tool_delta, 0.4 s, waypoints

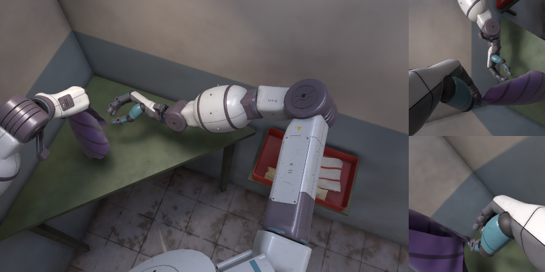R -325 1094 600, -89 31 -34, -32 9 94, 24, tips 21 36 153, 30 80 155, 6 80 155. L -396 865 519, -45 74 50, -83 -14 -54, 0, tips 19 -53 153, 25 -67 155, 5 -60 154. Base. Camera 1286, 0 90 43, 100 0 0

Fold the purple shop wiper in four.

R500500500500500500501t500499500i500500500m500500500 L500500500500500500501t505474488i503522491m501509495 B500500500
